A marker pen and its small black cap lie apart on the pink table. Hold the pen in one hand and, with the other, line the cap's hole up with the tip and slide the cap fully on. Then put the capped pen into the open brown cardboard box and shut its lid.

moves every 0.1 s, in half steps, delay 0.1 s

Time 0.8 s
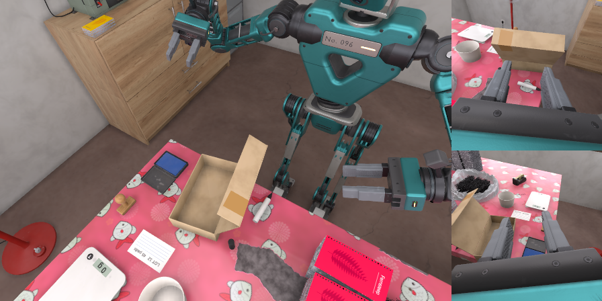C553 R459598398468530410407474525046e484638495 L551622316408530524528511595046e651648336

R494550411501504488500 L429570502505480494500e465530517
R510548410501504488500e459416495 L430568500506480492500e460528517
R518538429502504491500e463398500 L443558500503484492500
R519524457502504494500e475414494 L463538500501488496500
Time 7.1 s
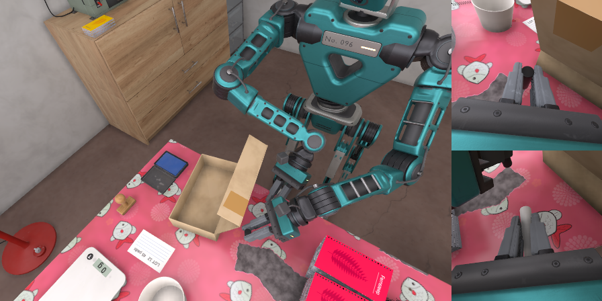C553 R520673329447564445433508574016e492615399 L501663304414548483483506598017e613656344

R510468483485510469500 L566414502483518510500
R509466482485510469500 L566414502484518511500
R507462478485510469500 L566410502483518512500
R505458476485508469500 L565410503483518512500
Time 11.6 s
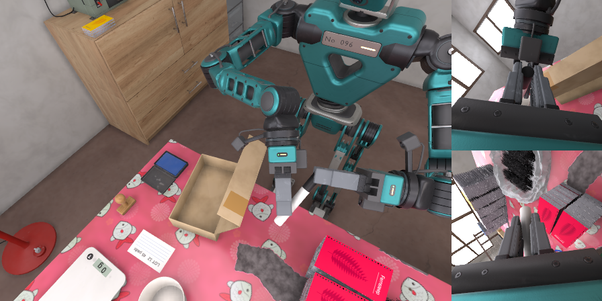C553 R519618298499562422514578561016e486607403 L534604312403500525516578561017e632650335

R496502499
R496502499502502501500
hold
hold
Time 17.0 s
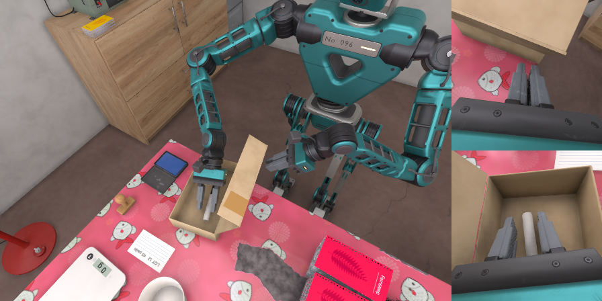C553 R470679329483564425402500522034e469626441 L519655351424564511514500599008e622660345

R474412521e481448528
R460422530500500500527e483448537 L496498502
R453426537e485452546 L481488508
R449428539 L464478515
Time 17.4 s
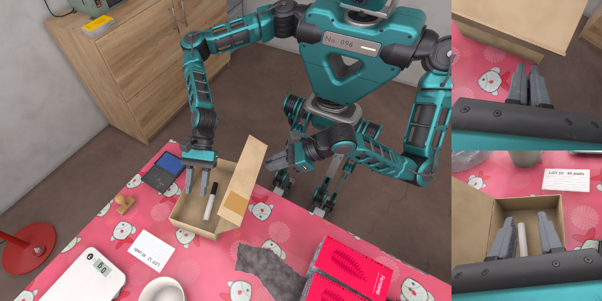C553 R463661335483564425403500522039e465615447 L518655351424564511514500599008e622659345

R447430541 L444468521e434484505
R447430541 L429462525
R449430539 L420468530
R450434537 L416482532
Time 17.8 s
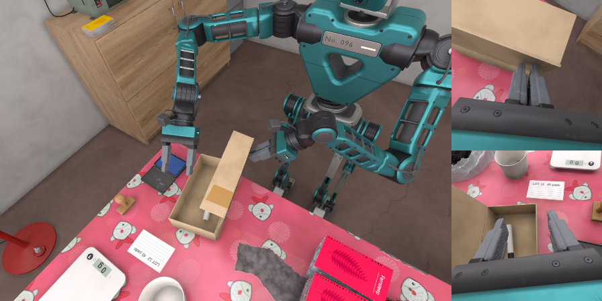C553 R452645344483564425402500522061e463607457 L505648356424565511514500599008e608656346

R460448530 L416498532
R473464520 L415514531
R486480509 L419532529
L426546529e459484522
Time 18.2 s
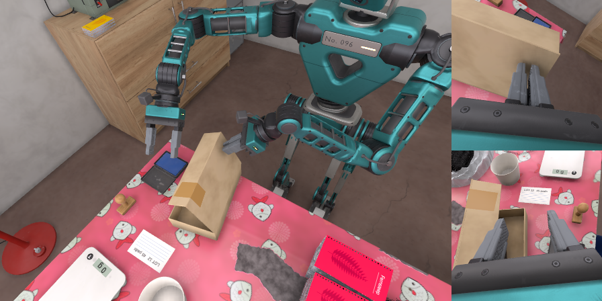C553 R444634350483564425402500522061e464603464 L486649363425565511514500599008e593650351

L434558525e471480509
L446568519e478482506
L460570513e485486504
L474564508e491494506
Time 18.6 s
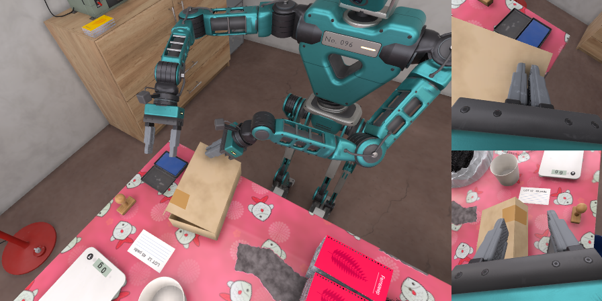C553 R444634350483564425402500522061e464603464 L472662369425565511514500599008e585645354

L485550504
L493538502
L497520500
L500506500
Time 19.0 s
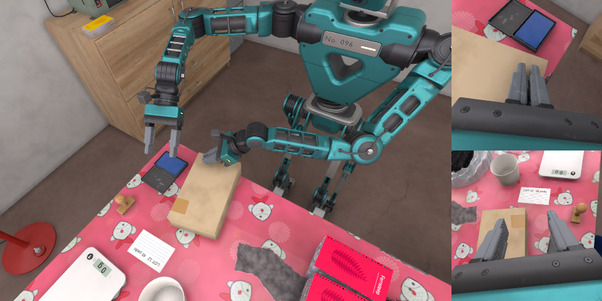C553 R444634350483564425402500522061e464603464 L469671370424564511514500599008e583645356

hold
hold
L504484498
L510462497501500498540
L526442495500500500540
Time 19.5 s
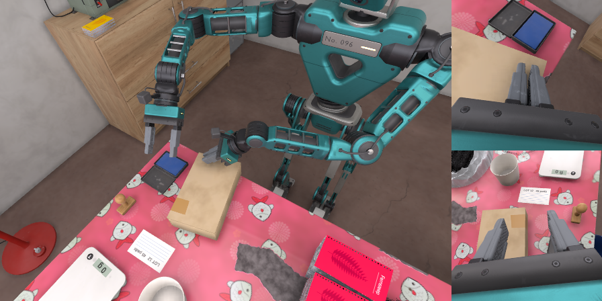C553 R444634350483564425402500522061e464603464 L469669370424564511514500599008e583645356

L549438491500500500540
L559436491500500500540
L559442491500500500534
L548454493
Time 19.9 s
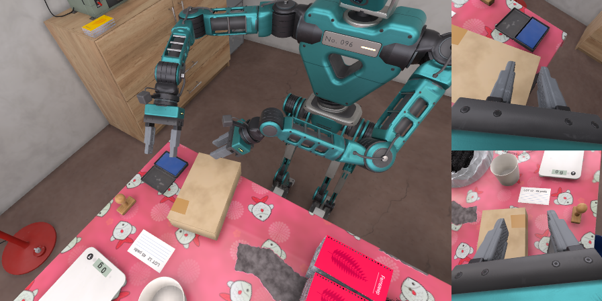C553 R444634350483564425402500522061e464603464 L480655368424564511514500599041e589644349

L534468495
L517484498
L506496499
hold
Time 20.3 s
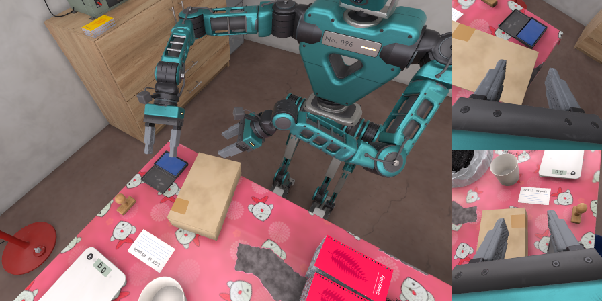C553 R444634350483564425402500522061e464603464 L486649367424564511514500599061e593644345

hold
hold
hold
hold
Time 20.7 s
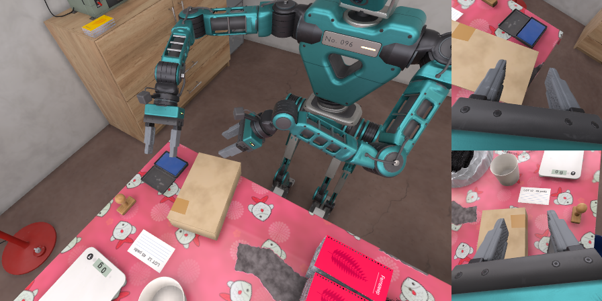C553 R444634350483564425402500522061e464603464 L486649367424564511514500599061e593644344

hold
hold
hold
hold
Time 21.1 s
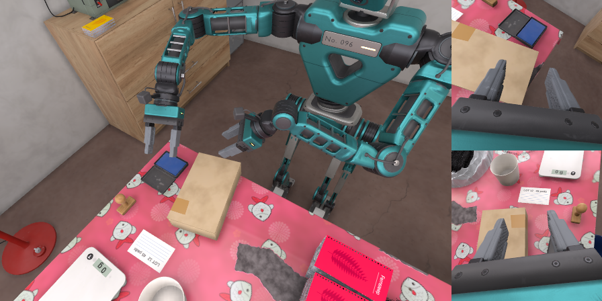C553 R444634350483564425402500522061e464603464 L486649367424564511514500599061e593644344

done
